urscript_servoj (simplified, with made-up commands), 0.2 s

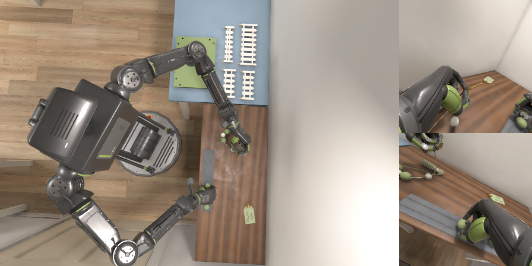R joints 84 26 -119 89 48 -25 75, 521 -23 35, -10 23 -97, 91 42 0, 14, tips 15 26 124, 15 66 125, 7 44 67, -9 40 60, -21 39 54. L joints 47 56 -73 88 30 3 94, 578 193 111, 26 -80 -55, -96 -16 -23, 0, tips 17 -38 106, 19 -51 108, 7 -45 63, -10 -43 56, -22 -42 51. Torso joints 461. Base. Camera 415 82 1263, -5 10 -99, 89 46 0
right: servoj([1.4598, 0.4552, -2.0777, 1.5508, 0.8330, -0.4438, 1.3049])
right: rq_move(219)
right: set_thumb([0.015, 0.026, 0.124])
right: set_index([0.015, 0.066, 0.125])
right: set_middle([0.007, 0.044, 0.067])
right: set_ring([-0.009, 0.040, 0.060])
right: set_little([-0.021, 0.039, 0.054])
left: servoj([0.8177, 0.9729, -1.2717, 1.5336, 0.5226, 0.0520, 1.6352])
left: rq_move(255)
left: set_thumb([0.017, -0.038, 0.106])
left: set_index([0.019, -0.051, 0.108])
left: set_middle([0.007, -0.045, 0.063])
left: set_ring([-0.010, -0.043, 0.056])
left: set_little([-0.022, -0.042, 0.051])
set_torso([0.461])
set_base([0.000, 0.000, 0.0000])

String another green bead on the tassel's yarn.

right: servoj([1.5133, 0.4731, -2.0729, 1.5973, 0.8830, -0.4609, 1.2882])
right: rq_move(254)
right: set_thumb([0.016, 0.035, 0.122])
right: set_index([0.016, 0.059, 0.124])
right: set_middle([0.007, 0.044, 0.065])
right: set_ring([-0.010, 0.041, 0.059])
right: set_little([-0.021, 0.040, 0.053])
left: set_thumb([0.019, -0.047, 0.102])
left: set_index([0.021, -0.042, 0.102])
left: set_middle([0.007, -0.044, 0.063])
left: set_little([-0.021, -0.041, 0.051])
set_base([0.000, 0.000, 0.0002])
